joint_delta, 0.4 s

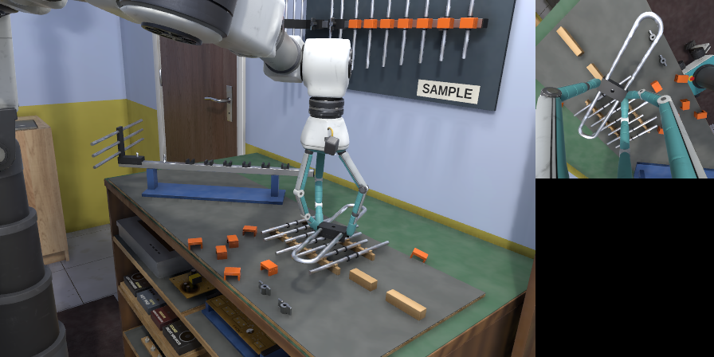R joints 71 78 -89 114 78 -76 -75, 463 -445 117, 1 0 -100, -38 92 0, 35, tips 0 -57 199, 6 4 200, -7 4 200. Torso joints 485. Base. Camera -78 -973 453, 59 75 -32, 79 -61 2

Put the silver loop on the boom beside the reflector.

R517538521619514452358485t500520499i491485494m509485494 B500500500
